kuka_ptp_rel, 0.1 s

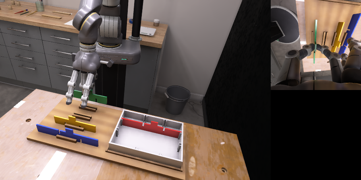R joints -1 6 -8 132 -10 42 -5, 462 -55 984, 11 -2 -99, 96 -25 12, 0, tips 0 -14 175, 30 106 170, 0 7 177, -30 106 170. Torso joints 755. Camera 1107 81 1455, -81 8 -58, 3 100 9

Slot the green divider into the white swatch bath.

PTP_REL {A1 -0.65, A2 -0.39, A3 0.72, A4 -1.06, A5 -0.84, A6 1.78, A7 -1.42}
SET_index({index_x 0.0, index_y -2.1, index_z 1.4})
SET_ring({ring_x 0.0, ring_y -1.6, ring_z 1.4})
